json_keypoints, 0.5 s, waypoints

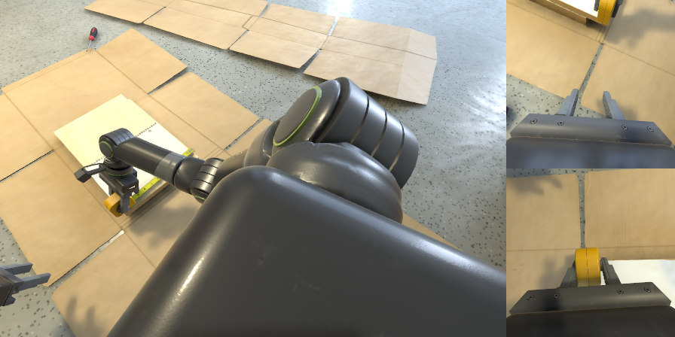R 591 -180 92, 8 42 -90, 98 -19 0, 39. L 595 55 148, 3 -42 -91, -100 -9 0, 46. Camera 88 -63 799, 26 -49 -83, -88 -48 0
{"right": {"points": [581.7, -230.2, 200.9, 561.8, -174.5, 92.5, 619.8, -185.4, 92.3]}, "left": {"points": [590.4, 105.5, 257.0, 561.6, 52.1, 148.3, 627.5, 58.1, 148.1]}}

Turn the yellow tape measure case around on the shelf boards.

{"right": {"points": [581.0, -230.6, 222.1, 566.3, -175.9, 113.6, 614.6, -185.0, 113.5]}, "left": {"points": [589.7, 104.9, 257.0, 561.1, 51.5, 148.3, 626.9, 58.4, 147.8]}}
